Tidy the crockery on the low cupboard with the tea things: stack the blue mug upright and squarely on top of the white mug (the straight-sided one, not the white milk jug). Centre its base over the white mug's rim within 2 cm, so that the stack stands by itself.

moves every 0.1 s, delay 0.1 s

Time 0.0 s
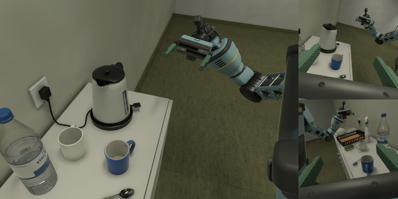C541 R532579391452507413412497548110e618617415 L466573275528513595596496472110e503619206

hold
R498502498500501499500
R495506494501503498500
R489512487503506496500
R482519480504510494500
R477524475505513493500
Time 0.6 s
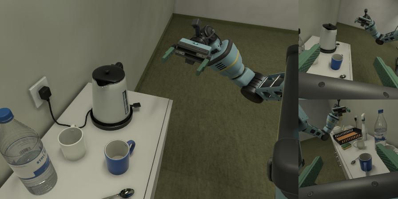C541 R527584386445513418417500556110e620618414 L466573275528513595596496472110e503619206

R476525472506514492500
R477525472506515491500
R477525472506515491500
R477526472506514492500e490506496
R477526471506514492500e483510492
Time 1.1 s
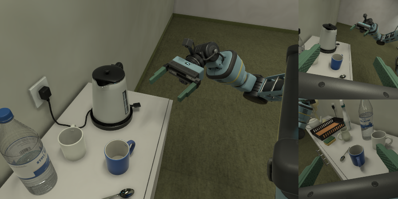C541 R515598371429531437434504575110e619620413 L466573275528513595596496472110e503620206

R477526472505515491500e477512488
R477525473506515491500e472515483
R477526474506514491500
R477527475506514492500
R477528477506515492500
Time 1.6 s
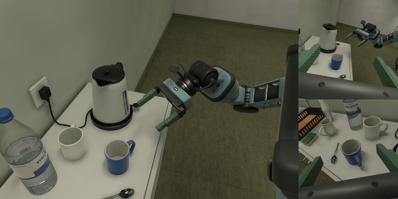C541 R502612356422548460457504590110e604628402 L466573275528513595596496472110e503619206

R477529479506515491500
R478527483505513493500
R481524488504509495500
R487518493502505497500
R492512497501502498500
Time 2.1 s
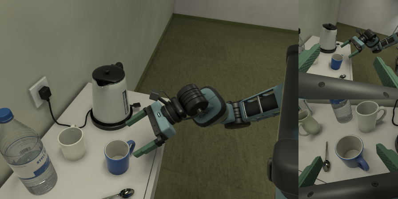C541 R492625347422559480475500597110e592634388 L466573275528513595596496472110e503619206

R496507499
R498502500
hold
hold
R497503500
R494508499
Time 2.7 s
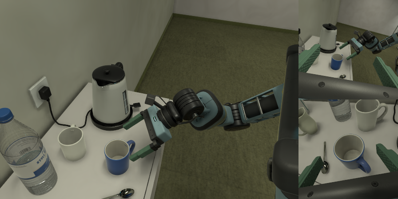C541 R491627347423560481476500597110e592634387 L466573275528513595596496472110e503619206

R490515497
R486519496500500501500
R484521496
R485520496
R487516497
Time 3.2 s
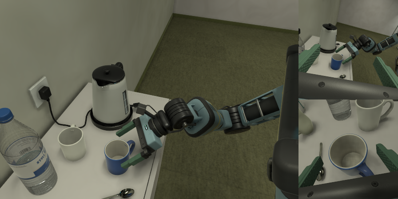C541 R483636345422560481476500597110e591635384 L466573275528513595596496472110e503619206

R489512498
R492507498
R496504499
R498502500
hold
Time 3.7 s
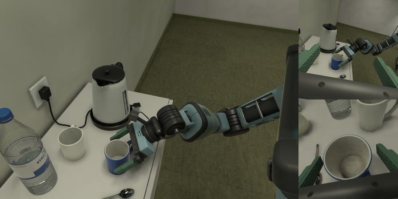C541 R480640344422560481476500597110e589635382 L466573275528513595596496472110e503619206

hold
R500500500500500500460
R500500500500500500460
R500500500500500500460
R500500500500500500460
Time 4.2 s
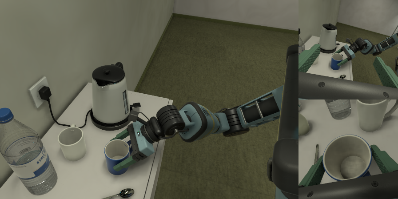C541 R480640344422560481476500597079e589635382 L466573275528513595596496472110e503619206

R500500500500500500460
R500500500500500500490
R500500500500500500490
R500500500500500500490
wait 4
R500496500
R500490500
R500479500
R500470500
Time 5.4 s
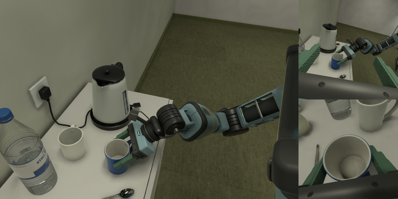C541 R480636344422560481476500597079e587635382 L466573275528513595596496472110e503619206

R496459501500502500500
R491452503500503500500
R483449505500504500500
R474453508500505500500
R465459511500505501500
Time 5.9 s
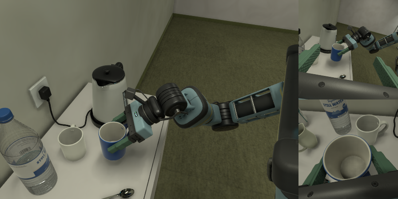C541 R473613346421560485482500598079e571626382 L466573275528513595596496472110e503619206

R459466513500504501500e462467503
R454476515500504500500e466463507
R451485516500505500500e470462507
R455493515500504501500e476467505
R463500513500504501500e482476500
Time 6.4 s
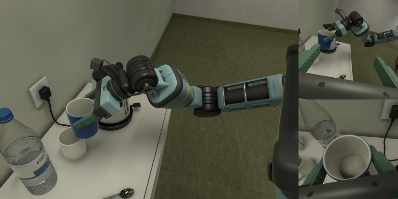C541 R450602353420560491489500599079e554607384 L466573275528513595596496472110e503619206

R474502509e488484498
R485503505e493489500
R494502503501501500500e497494502
hold
R500500500500500500500
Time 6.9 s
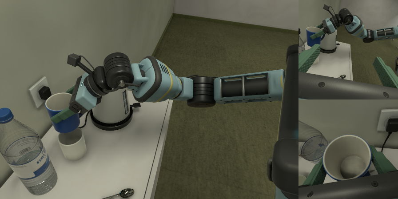C541 R440603356420560494492499600079e550602384 L466573275528513595596496472110e503620206

R500500500
hold
hold
R501505500
R500511500499500501500
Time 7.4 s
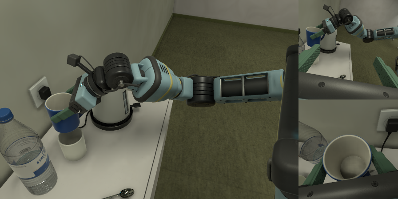C541 R440603356420560494492500600079e550602384 L466573275528513595596496472110e503619206

R500518500
R500521500499500501500
R501521500499500501500
R500517500
R500511500
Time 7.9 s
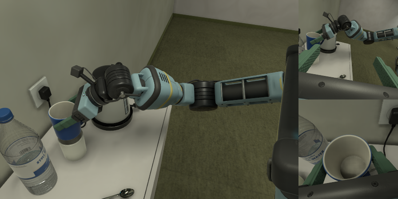C541 R440613356419558493492501600079e553608383 L466573275528513595596496472110e503619206

R500506499
R501506499
R501507500
R500506500
R500504500
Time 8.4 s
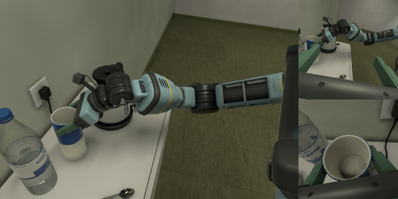C541 R440618356419558493492502600079e554609383 L466573275528513595596496472110e503619206

hold
hold
R500503500500500500513
hold
hold
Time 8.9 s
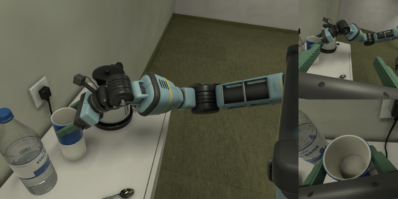C541 R440619356419558493492501600091e555610383 L466573275528513595596496472110e503620206

hold
R503498500
R506495500
R513490501500500500518
R521483502
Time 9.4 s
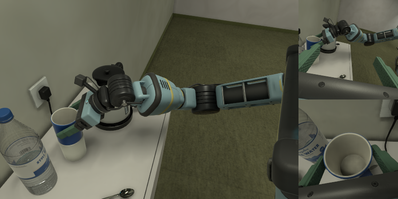C541 R442617356419558493492501600092e556610384 L466573275528513595596496472110e503619206

R529477503
R533471503
R534469503
R531470502
R525476502
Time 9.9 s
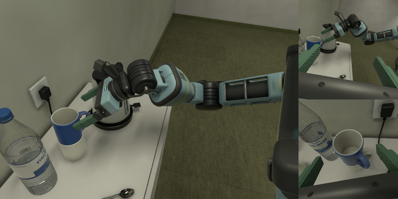C541 R458603358419558493492501600110e562611393 L466573275528513595596496472110e503619206

R516483501
R508491500
R503497500
hold
hold
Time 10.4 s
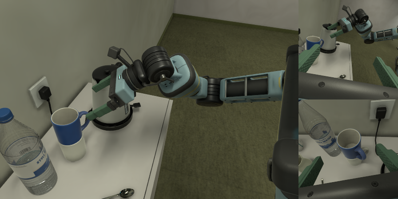C541 R464597358419558493492501600110e563610395 L466573275528513595596496472110e503619206

R500500500
hold
hold
hold
hold
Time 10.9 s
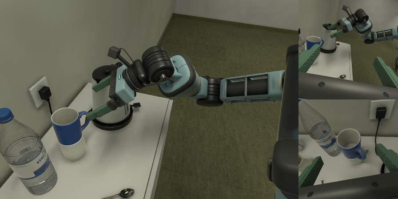C541 R464597358419558493492501600110e563610395 L466573275528513595596496472110e503619206

hold
hold
hold
hold
hold
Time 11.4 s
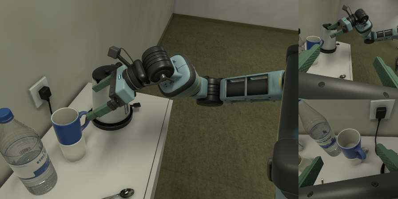C541 R464597358419558493492501600110e563610395 L466573275528513595596496472110e503619206

done
